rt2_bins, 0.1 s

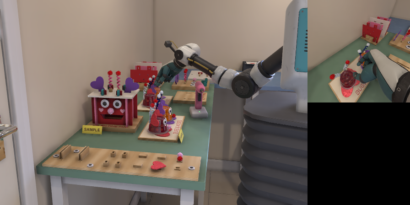R 690 -330 107, 38 44 -81, 70 -71 -5, 13, tips 15 27 124, 15 66 125, 6 44 74, -10 40 66, -22 39 59. Base. Camera -88 979 434, 50 -82 -27, -85 -52 0

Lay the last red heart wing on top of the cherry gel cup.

0 127 127 130 128 128 128 221 128 128 128 128 128 128 128 128 128 128 128 128 128 128 128 128 128 128
